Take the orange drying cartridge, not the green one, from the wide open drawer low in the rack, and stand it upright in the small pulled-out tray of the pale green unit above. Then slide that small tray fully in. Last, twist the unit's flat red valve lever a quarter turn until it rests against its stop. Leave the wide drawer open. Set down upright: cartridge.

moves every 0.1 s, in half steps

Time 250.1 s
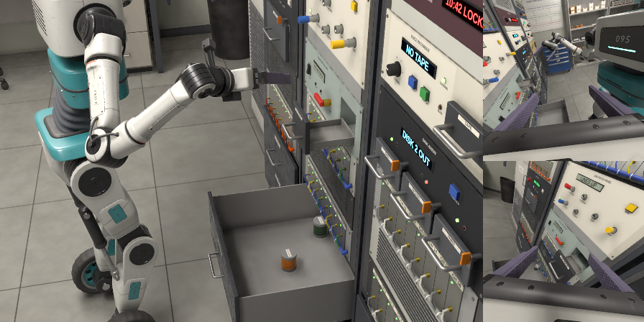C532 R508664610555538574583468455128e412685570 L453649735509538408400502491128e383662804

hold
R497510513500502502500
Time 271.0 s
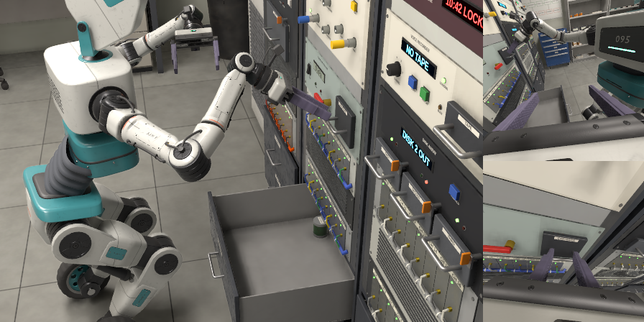C532 R548697628585551492502482402048e460698574 L453708735509538408400502491128e383721804

R477506536466492495500
R486512542466492495500
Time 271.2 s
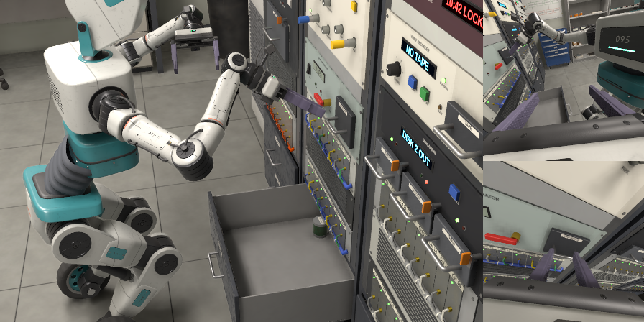C532 R546697631587548488505469405048e462698577 L453708735509538408400502491128e383721804

R491512543466492493500
R491512545466492493500
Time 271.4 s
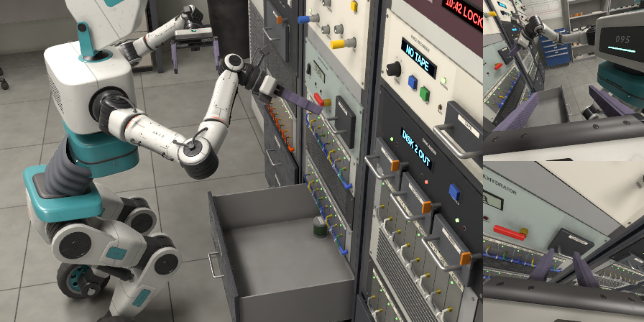C532 R545699636589544485506456410048e465700580 L453708735509538408400502491128e383721804

R491514547466494493500
R491514547466492493500
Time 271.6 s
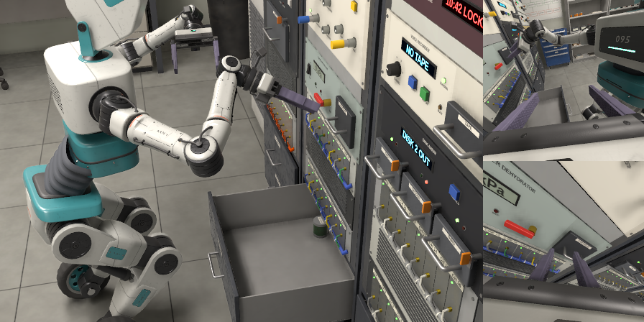C532 R544700641590539482507445417048e469701585 L453708735509538408400502491128e383721804

R491512547466492493500
R491512545468492492500e522494534
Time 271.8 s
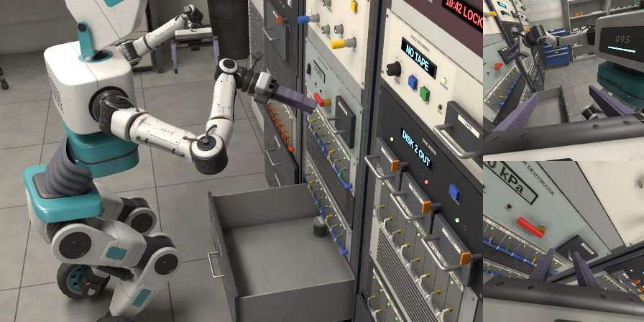C532 R543702646592534480508434425048e471702589 L453708735509538408400502491128e383721804

R491514547468492492500e519474531
R491512547466492493500 Le502502498
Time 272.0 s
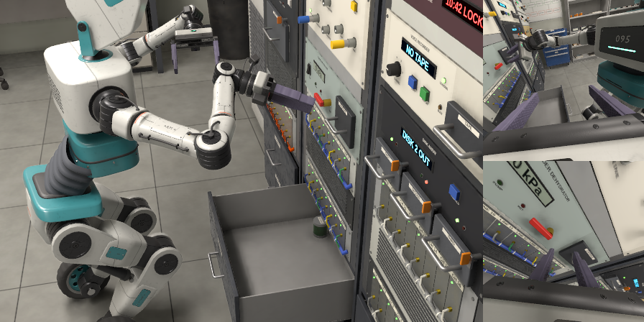C532 R542703651593528479508425435048e474700593 L453708735509538408400502491128e382720804

R490514549466492495500e520438537
R492514549466492495500e518432539
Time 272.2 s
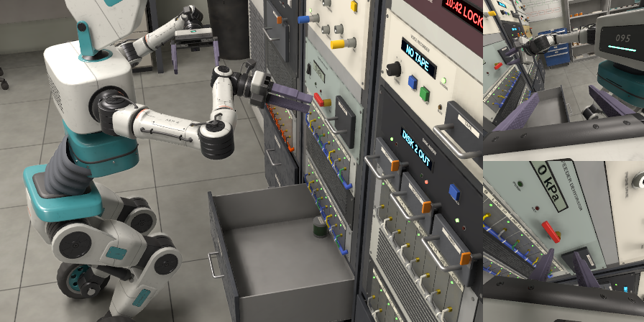C532 R541704656594524478508418443048e476694597 L453709735509538408400502491128e383721804

R491510545466492493500e516438546
R491516545466492495500e515450550
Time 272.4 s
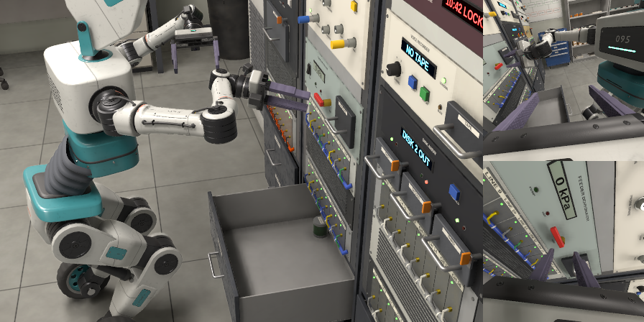C532 R540705662596517478506410457048e478687602 L453708735509538408400502491128e383721804

R493514546466492495500e512454557
R500510539466492493500e507456552
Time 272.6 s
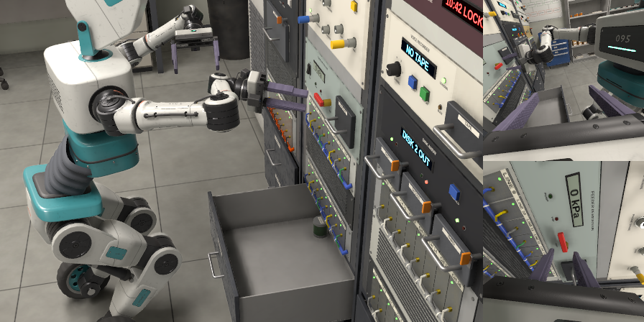C532 R539707667597512479505405470048e479682609 L453708735509538408400502491128e383721804

R510506529466492493500e502460538
R520502518468492494500e498460527
